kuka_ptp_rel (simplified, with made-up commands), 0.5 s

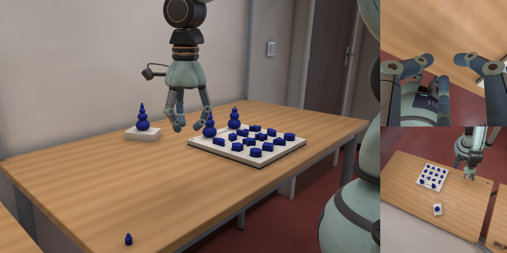R joints -17 12 119 -4 42 107, 377 116 159, 0 0 -100, 5 -100 0, 35, tips 0 -25 147, 22 13 147, -22 13 147. Torso joints 276. Base. Camera -130 612 365, 67 -68 -29, -71 -70 0

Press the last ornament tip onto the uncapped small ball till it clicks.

PTP_REL {A1 -16.75, A2 3.76, A3 -0.72, A4 -3.50, A5 -1.74, A6 19.39}
GRIP(34.5)
